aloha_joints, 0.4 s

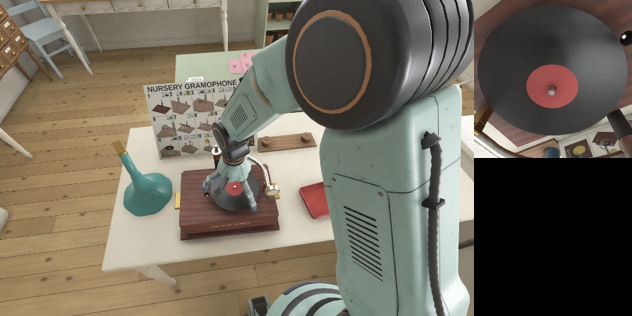R joints -22 25 119 -5 31 -2, 383 159 138, 0 -1 -100, 88 47 -1, 142, tips 0 -94 139, 82 47 139, -81 47 140. Torso joints 304. Base. Head -8 54. Camera 43 200 759, 58 -8 -81, -14 -99 0
[-0.386, 0.437, 2.080, -0.081, 0.538, -0.035, 1.00, 0.000, -0.094, 0.139, 0.082, 0.047, 0.139, -0.081, 0.047, 0.140, 0.304, 0.000, 0.000, 0.000, -0.142, 0.943]

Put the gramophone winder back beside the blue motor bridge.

[-0.387, 0.403, 2.076, -0.076, 0.577, -0.039, 1.00, 0.000, -0.093, 0.140, 0.081, 0.047, 0.140, -0.081, 0.047, 0.139, 0.304, 0.000, 0.000, 0.000, -0.144, 0.943]
